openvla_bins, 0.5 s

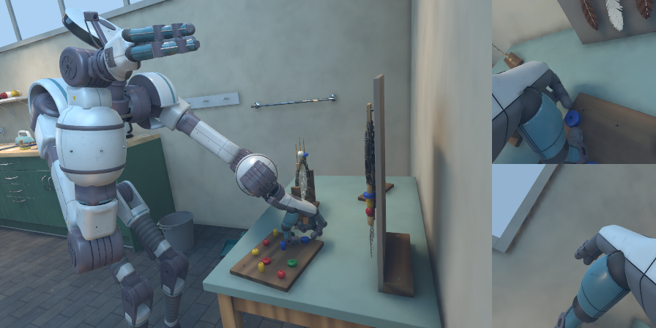R -109 -231 557, 98 -19 10, 16 32 -94, 119, tips 21 -14 152, 30 130 154, 6 130 155. L 181 237 933, 13 96 25, -95 20 -25, 22, tips 24 -29 133, 25 -88 135, 8 -54 93. Base. Camera 501, -13 -96 -25

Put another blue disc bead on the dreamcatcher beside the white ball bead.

128 128 128 128 128 128 255 128 128 128 128 128 128 128 128 128 128 131 128 128 128 128 35 128 124 128 128 131 128 128 128 128 128 128 128
